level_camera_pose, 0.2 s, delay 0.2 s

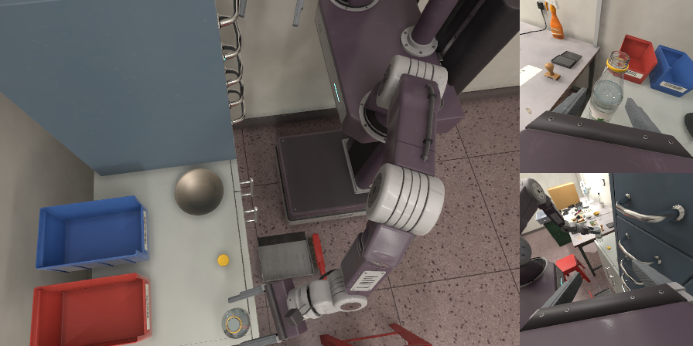R 25 617 604, -17 54 -82, -98 -3 18, 110. L -36 868 -30, -81 54 -24, -28 0 96, 86. Camera 989, 1 94 35, 100 -1 0
R506654401483554418402497518110 L491717243419554476472500596086

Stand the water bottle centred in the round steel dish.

L484721240419554476471500596082
